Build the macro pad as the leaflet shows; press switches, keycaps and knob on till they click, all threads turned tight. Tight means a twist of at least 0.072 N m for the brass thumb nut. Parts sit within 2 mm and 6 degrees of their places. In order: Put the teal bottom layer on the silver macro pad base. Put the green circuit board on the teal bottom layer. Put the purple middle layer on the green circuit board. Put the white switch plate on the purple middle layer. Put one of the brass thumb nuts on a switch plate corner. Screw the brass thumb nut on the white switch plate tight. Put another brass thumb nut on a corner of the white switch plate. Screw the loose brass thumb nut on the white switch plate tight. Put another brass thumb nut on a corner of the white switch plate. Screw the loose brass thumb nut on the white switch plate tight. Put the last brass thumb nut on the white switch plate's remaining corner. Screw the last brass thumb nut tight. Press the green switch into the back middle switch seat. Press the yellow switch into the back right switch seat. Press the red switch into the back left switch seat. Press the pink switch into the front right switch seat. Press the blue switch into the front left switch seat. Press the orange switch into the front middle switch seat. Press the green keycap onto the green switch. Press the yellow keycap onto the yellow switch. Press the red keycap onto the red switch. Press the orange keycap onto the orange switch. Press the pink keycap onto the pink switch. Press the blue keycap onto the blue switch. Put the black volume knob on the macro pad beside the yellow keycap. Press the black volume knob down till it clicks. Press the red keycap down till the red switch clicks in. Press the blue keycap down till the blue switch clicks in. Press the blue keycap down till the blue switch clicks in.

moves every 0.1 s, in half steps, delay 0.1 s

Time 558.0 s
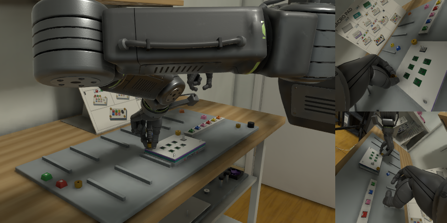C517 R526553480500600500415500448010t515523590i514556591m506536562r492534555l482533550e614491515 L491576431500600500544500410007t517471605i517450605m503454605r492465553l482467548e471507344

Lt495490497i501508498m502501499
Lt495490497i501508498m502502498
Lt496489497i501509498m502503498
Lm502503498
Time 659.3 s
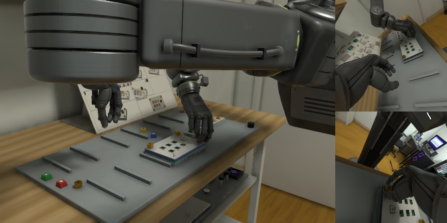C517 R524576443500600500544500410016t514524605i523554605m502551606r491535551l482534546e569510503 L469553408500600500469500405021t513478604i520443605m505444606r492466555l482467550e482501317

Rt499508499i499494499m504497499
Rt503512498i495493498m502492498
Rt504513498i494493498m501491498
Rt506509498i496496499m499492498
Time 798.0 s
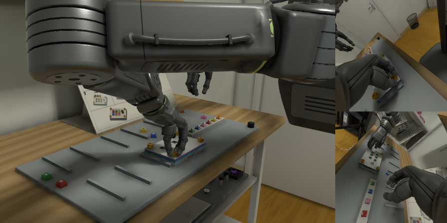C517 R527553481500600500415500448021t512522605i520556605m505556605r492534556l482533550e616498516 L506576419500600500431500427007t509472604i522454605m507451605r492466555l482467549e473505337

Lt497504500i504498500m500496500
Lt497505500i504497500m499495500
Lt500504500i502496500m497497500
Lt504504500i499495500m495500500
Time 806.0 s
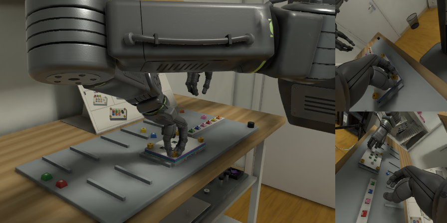C517 R527553481500600500414500448021t512522605i520556605m505556605r492534556l482533550e616498516 L506576419500600500431500427008t510473604i523454605m508450605r492466555l482467549e473505337

Lt501504500i501496500m496498500
Lt506503500i497495500m494502500
Lt509502500i494494500m493505500
Lt508500500i494496500m495505500
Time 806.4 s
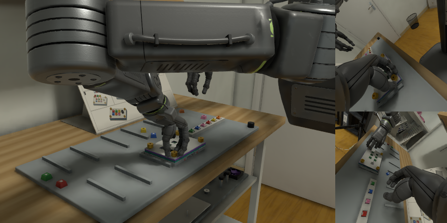C517 R527553481500600500414500448021t512522605i520556605m505556605r492534556l482533550e616498516 L506576419500600500431500427017t509477604i525450605m504446605r492466555l482467549e473505337

Lt504496500i496500500m498505500
Lt501491498i497506499m502506499
Lt499487497i497509498m504508498
Lt497490498i498509498m504505499
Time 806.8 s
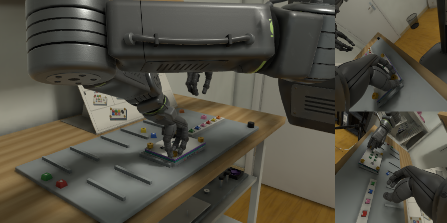C517 R527553481500600500415500448021t512522605i520556605m505556605r492534556l482533550e616498516 L506576419500600500431500427012t516474604i519448605m500452605r492466555l482467549e473505337

Lt497491498m502502500
Li501507498m502501499
Lt497490497i501508498
Li501508498m502501499
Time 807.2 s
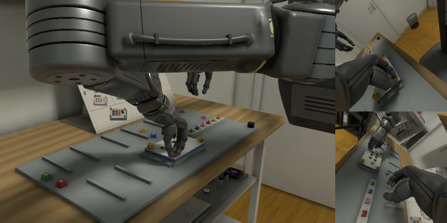C517 R527553481500600500414500448021t512522605i520556605m505556605r492534556l482533550e616498516 L506576419500600500431500427009t514473604i518450605m504454605r492466555l482467549e473505337

Lt497489497i501508498m502501499
Li501509498m502501499
Lt496489497m502501498
hold
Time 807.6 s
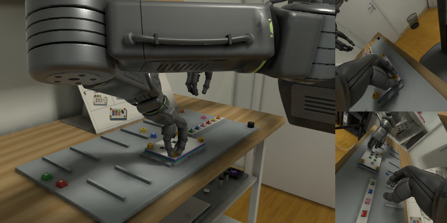C517 R527553481500600500414500448021t512522605i520556605m505556605r492534556l482533550e616498516 L506576419500600500431500427008t513473604i521452605m506452605r492466555l482467549e473505337

Lt494500500i501502499m502497500
Lt494503500i503499500m500495501
Lt494504500i504498500m499494501
Lt499504500i503497500m497496501
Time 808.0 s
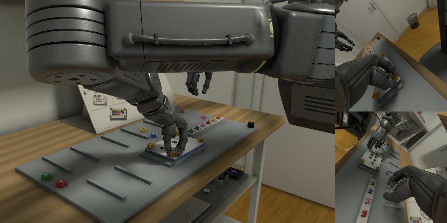C517 R527553481500600500414500448021t512522605i520556605m505556605r492534556l482533550e616498516 L506576419500600500431500427010t508474605i524453605m508449605r492466555l482467549e473505337

Lt504504500i499495500m495500500
Lt508503500i495494500m493504500
Lt509501500i493494500m494506500
Lt506498499i495498499m497506499
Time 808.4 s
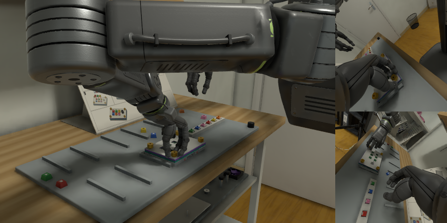C517 R527553481500600500415500448021t512522605i520556605m505556605r492534556l482533550e616498516 L506576419500600500431500427018t510478605i524448605m503446606r492466555l482467549e473505337

Lt502492499i496504499m501506499
Lt500488498i497509499m504507498
Lt499487497i498509498m504507498
Lt497491498i499508498m502503499
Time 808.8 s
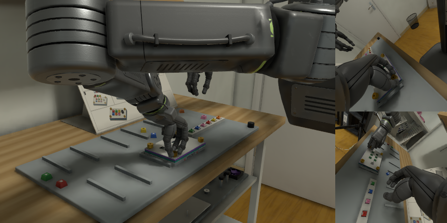C517 R527553481500600500415500448021t512522605i520556605m505556605r492534556l482533550e616498516 L506576419500600500431500427010t515473604i518449605m502454605r492466555l482467549e473505337

Lt497491497m501502499
Li501507498m501501499
Lt497490497i501508498m502501499
Li501508498m503501498
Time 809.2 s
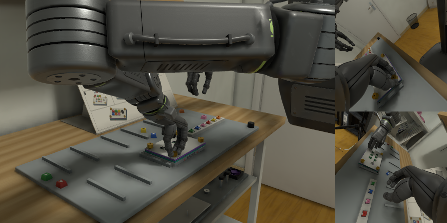C517 R527553481500600500415500448021t512522605i520556605m505556605r492534556l482533550e616498516 L506576419500600500431500427009t514473604i518450605m504453605r492466555l482467549e473505337

Lt497489497
Lt497489497i500509497m502502498
Lm502502499
Lm501502499
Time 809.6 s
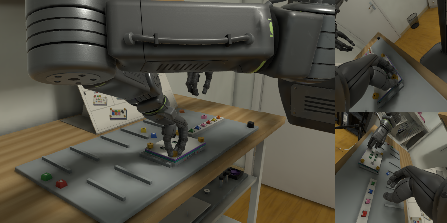C517 R527553481500600500414500448021t512522605i520556605m505556605r492534556l482533550e616498516 L506576419500600500432500427009t512473604i521452605m507452605r492466555l482467549e473505337

Lt498493498i500505498m500501499
Lt495500500i503502500m500496500
Lt493504500i504499500m499493500
Lt495504500m499495501
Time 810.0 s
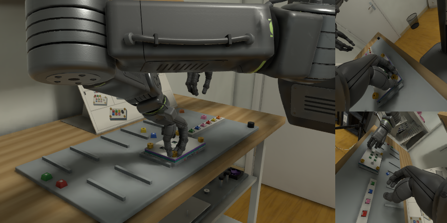C517 R527553481500600500414500448021t512522605i520556605m505556605r492534556l482533550e616498516 L506576419500600500431500427009t510473605i524454605m508449605r492466555l482467549e473505337

Lt500504500i501496500m497498501
Lt504503500i498496500m496501500
Lt506502500i497496500m495503500
Lt499500500i501500500m501500500
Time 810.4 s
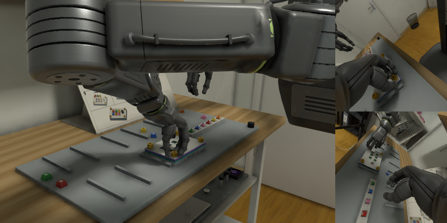C517 R527553481500600500415500448021t512522605i520556605m505556605r492534556l482533550e616498516 L506576419500600500431500427017t509477604i525450605m504446605r492466555l482467549e473505337

Lt501500500i498496500m502498500
Lt502500500i497495501m502496500l500500501
hold
hold
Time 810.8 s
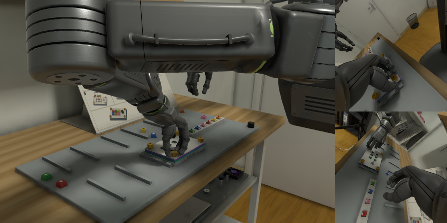C517 R527553481500600500415500448021t512522605i520556605m505556605r492534556l482533550e616498516 L506576419500600500431500427021t511478605i522445605m505444605r492466555l482467550e473505337

Lt501494500i498506500m500505500
hold
Li499507500m500505500
Lt500497500i500507500m500505500
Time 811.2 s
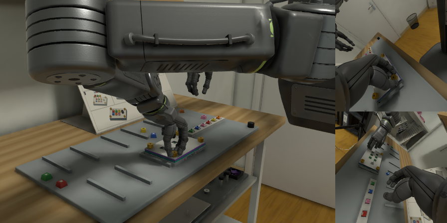C517 R527553481500600500414500448021t512522605i520556605m505556605r492534556l482533550e616498516 L506576419500600500431500427013t513474605i520449606m505448605r492466555l482467550e473505337

Lt500500499i500502500m500505500
Lm500505500
Lt500498500i499502499m500502500
Lt501493499i499507498m500502499l500500499
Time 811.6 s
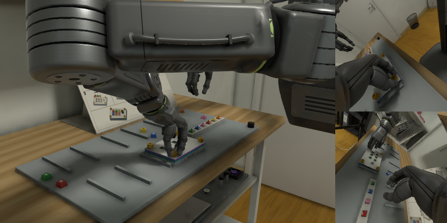C517 R527553481500600500414500448021t512522605i520556605m505556605r492534556l482533550e616498516 L506576419500600500431500427011t513475604i520450606m505452606r492466555l482467550e473505337

Lt501491498i499508498m500502498r500500497l500500498
hold
Li499506498m500503498l500500498
Lr500500498l500500498
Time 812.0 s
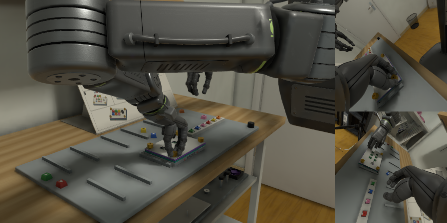C517 R527553481500600500414500448021t512522605i520556605m505556605r492534556l482533550e616498516 L506576419500600500431500427009t513473604i521452606m505452605r492466553l482467548e473505337

Lr500500498
hold
Lt501492498r500500498l501499498
Li498506498
Lr499499498
Ll500499499
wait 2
Lt501496499i500502499m499501499r500500501l500501501
Lt500504500i503497500m497497500r500501502l500501502
Lt500505500i503496500r500501503
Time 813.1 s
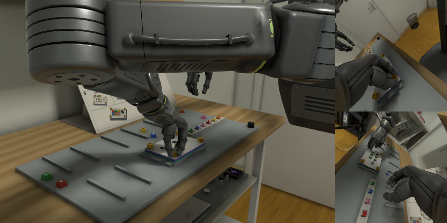C517 R527553481500600500414500448021t512522605i520556605m505556605r492534556l482533550e616498516 L506576419500600500431500427009t513473605i521452606m505452605r491465549l482466545e473505337

Lt502504500i501496500m497498500l501500502
Lt504502500i498497500m497501500r500500502
Lt505500500i497497500m497502500l501500502
Lt503498500i497499500m499503500r500500501
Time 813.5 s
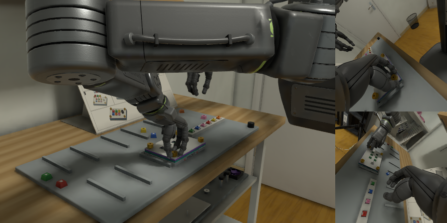C517 R527553481500600500415500448021t512522605i520556605m505556605r492534556l482533550e616498516 L506576419500600500431500427016t515477605i522448606m501450605r492466552l482466547e473505337

Lt501495499i497503499m501504499r500500501
Lt499490498i497507499m503506499r500500501
Lt498487497i497510498m504507498
Lt496490498i499509498m503504499
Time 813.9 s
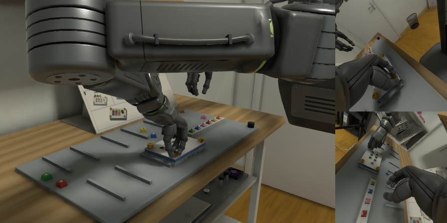C517 R527553481500600500415500448021t512522605i520556605m505556605r492534556l482533550e616498516 L506576419500600500431500427009t517473604i518450606m502455604r492466553l482466548e473505337

Lm502502499l500500501
Lt496490498m501502499r500500501
Lt496489497i500508498m501502499
Li500509498m502502499
Lt497489497i501509498m502502498
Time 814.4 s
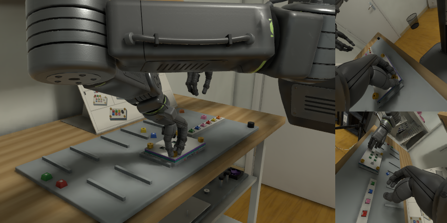C517 R527553481500600500414500448021t512522605i520556605m505556605r492534556l482533550e616498516 L506576419500600500431500427009t514473605i519451606m505453605r492466554l482466549e473505337

Lt497488497i500510498m502502498
Lm502502498
Li498510497
Lt496500499i502502499m501498500
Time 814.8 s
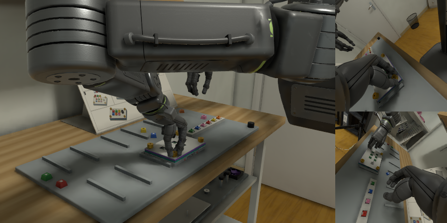C517 R527553481500600500414500448021t512522605i520556605m505556605r492534556l482533550e616498516 L506576419500600500432500427008t513473605i522453607m508451605r492466555l482466549e473505337

Lt495503499i504500499m499495500
Lt495504499m498494500
Lt499504500i502497500m496497500
Lt505503500i498495500m495501500
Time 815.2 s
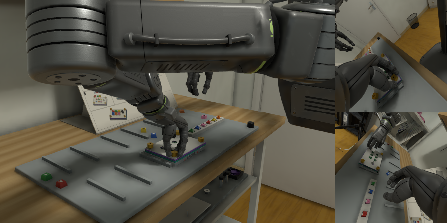C517 R527553481500600500415500448021t512522605i520556605m505556605r492534556l482533550e616498516 L506576419500600500431500427013t508476604i526453606m507446605r492466555l482466549e473505337

Lt508501500i495494500m494505500
Lt508500500i494495500m495505500
Lt505496500i496499500m498505500
Lt501491499i497505499m502506499
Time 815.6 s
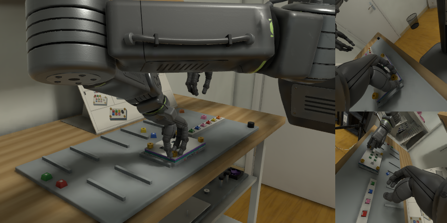C517 R527553481500600500415500448021t512522605i520556605m505556605r492534556l482533550e616498516 L506576419500600500431500427016t515477604i521448606m501450605r492466555l482466549e473505337

Lt499487497i497509498m504507498
Lt496489498i498509498m503505499
Li499508498m502503499
Li500508498m501502499
